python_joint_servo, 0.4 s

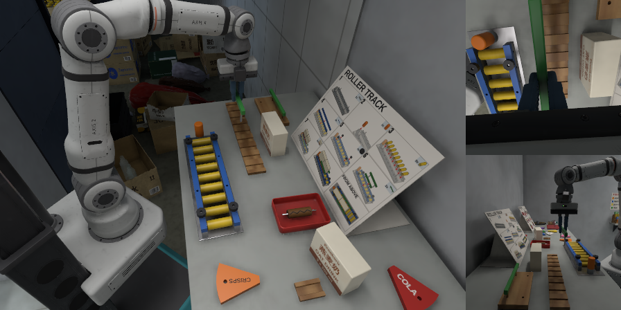R joints 20 9 96 1 75 114, 498 -159 193, 0 1 -100, 72 -70 -1, 11. Torso joints 360. Base. Camera -152 -588 683, 60 41 -69, 56 -83 -1
arm.servo_j([0.355, 0.159, 1.683, 0.015, 1.305, 1.984])
arm.gripper.move(0.011)
torso.move(0.360)
base.move(0.000, 0.000, 0.000)

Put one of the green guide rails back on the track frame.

arm.servo_j([0.448, -0.050, 1.978, 0.011, 1.233, 1.885])
arm.gripper.move(0.000)
base.move(0.000, 0.000, 0.001)
